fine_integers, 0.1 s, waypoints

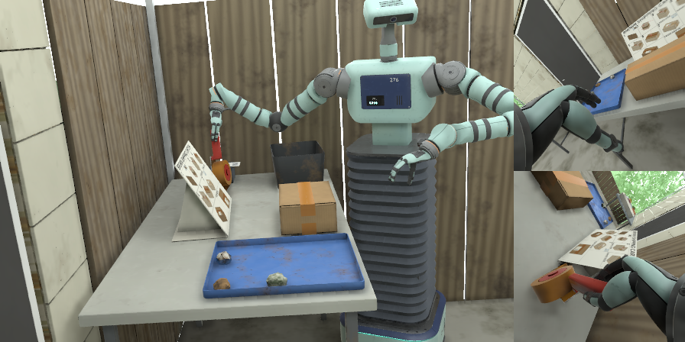R 187 -700 242, 5 -21 -98, 92 40 -4, 18, tips 18 24 104, 18 56 106, 4 53 105. L 420 120 162, 17 -36 -92, -80 50 -34, 74, tips 13 4 105, 18 -82 105, 4 -82 105. Base. Camera 2099 444 660, -87 -43 -25, -43 90 -8
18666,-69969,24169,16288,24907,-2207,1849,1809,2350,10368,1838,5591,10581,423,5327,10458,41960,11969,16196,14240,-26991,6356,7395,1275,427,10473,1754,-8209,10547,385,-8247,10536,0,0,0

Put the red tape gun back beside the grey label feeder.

20155,-73367,21223,16011,24480,-3186,237,1564,4700,9542,1692,3521,9872,470,4651,10196,42099,11830,16146,14258,-26982,6333,7385,1272,420,10475,1748,-8220,10566,388,-8266,10536,-27,-49,11
